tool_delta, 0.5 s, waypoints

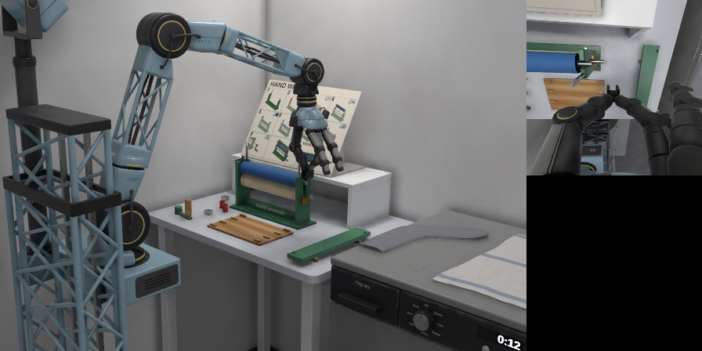R 138 525 2071, 4 100 -3, 70 -5 -71, 2, tips 0 -15 175, 30 99 175, 0 11 177, -30 99 174. Camera 754, 0 26 96, 100 0 0

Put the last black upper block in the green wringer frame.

R538453442500500499498t500508497i500500500m500486494r500495502
